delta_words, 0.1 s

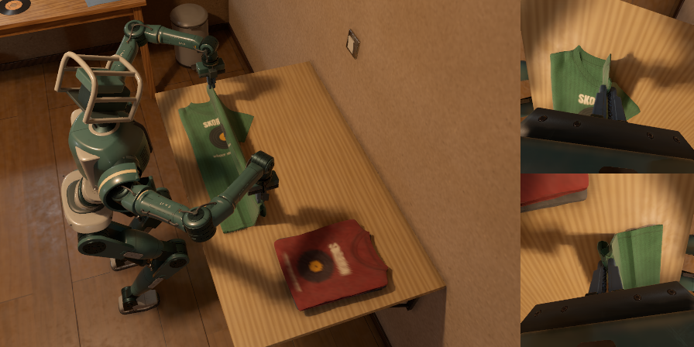R 46 1480 1030, -1 100 1, -94 0 -35, 5. L -162 1482 1613, 0 100 0, 94 0 34, 5. Base. Camera 2387, 2 79 61, 100 -3 0

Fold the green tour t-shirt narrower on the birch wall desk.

R left 22 up 21 near 8 open 1 L left 22 up 23 near 7 tipaway 0 open 2 B500500500
